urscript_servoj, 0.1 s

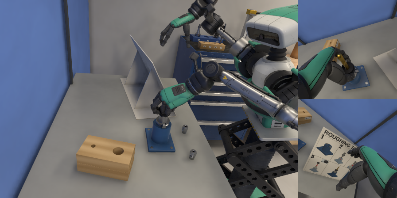R joints 129 36 -77 102 -93 92 -124, 493 -48 1151, 0 0 -100, 98 21 0, 96, tips 15 -12 123, 21 106 124, 4 106 125, -13 107 122, -28 104 102. L joints 141 80 -115 126 75 -67 78, 512 254 996, 12 -34 -93, -93 -37 2, 35, tips 16 -20 124, 24 -69 124, 6 -72 124, -10 -40 61, -21 -40 56. Torso joints 177. Base. Camera 552 892 1392, 3 -87 -50, -99 -9 11
servoj([2.2525, 0.6214, -1.3371, 1.7879, -1.6238, 1.6138, -2.1632]) # right
rq_move(0) # right
set_thumb([0.015, -0.012, 0.123]) # right
set_index([0.021, 0.106, 0.124]) # right
set_middle([0.004, 0.106, 0.125]) # right
set_ring([-0.013, 0.107, 0.122]) # right
set_little([-0.028, 0.104, 0.102]) # right
servoj([2.4660, 1.3950, -2.0114, 2.1930, 1.3158, -1.1619, 1.3598]) # left
rq_move(162) # left
set_thumb([0.016, -0.020, 0.124]) # left
set_index([0.024, -0.069, 0.124]) # left
set_middle([0.006, -0.072, 0.124]) # left
set_ring([-0.010, -0.040, 0.061]) # left
set_little([-0.021, -0.040, 0.056]) # left
set_torso([0.177])
set_base([0.000, 0.000, 0.0000])

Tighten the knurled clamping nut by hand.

servoj([2.2498, 0.6211, -1.3394, 1.7881, -1.6257, 1.6119, -2.1632]) # right
servoj([2.4218, 1.4222, -1.9973, 2.0407, 1.6643, -1.0015, 0.7096]) # left
rq_move(202) # left
set_thumb([0.016, -0.046, 0.117]) # left
set_index([0.023, -0.059, 0.122]) # left
set_middle([0.006, -0.059, 0.121]) # left
set_ring([-0.010, -0.040, 0.059]) # left
set_little([-0.021, -0.040, 0.054]) # left
set_torso([0.178])
set_base([0.000, 0.000, 0.0002])
